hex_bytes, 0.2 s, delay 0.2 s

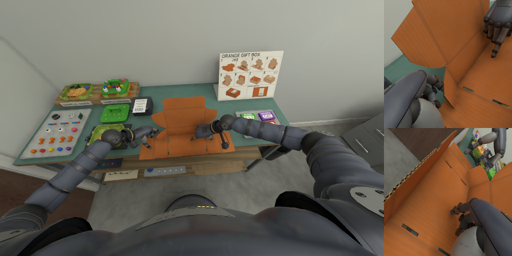R 56 656 368, -1 98 22, -100 1 -5, 71, tips 16 -12 122, 16 106 124, 6 44 74, -10 40 66, -21 39 60. L -205 620 341, 30 95 -1, -47 14 -87, 49, tips 15 -3 125, 15 -91 125, 6 -44 74, -10 -40 66, -22 -39 60. Base. Head -6 56. Camera 669, 0 83 56, 100 0 0

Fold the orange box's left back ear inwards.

8008008008008008006988008008008008008008008008008008008008008008008EF78384B7F973581E7D6800800800800800800800800800800800800800800800800800800800800
